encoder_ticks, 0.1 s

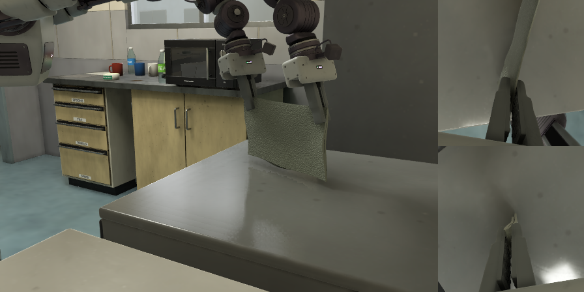R joints 105 21 -125 50 -77 8 2, 679 -360 976, 15 -32 -93, -90 -43 0, 5. L joints 107 -12 -117 62 -47 23 -69, 595 -174 977, 15 -33 -93, -90 -43 0, 5. Torso joints 719. Camera 271 -1112 1153, 24 94 -25, 97 -25 -1
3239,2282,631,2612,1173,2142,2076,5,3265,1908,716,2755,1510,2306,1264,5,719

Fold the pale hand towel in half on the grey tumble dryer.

3244,2363,662,2760,1175,2074,2141,0,3251,1908,735,2822,1508,2243,1305,5,719
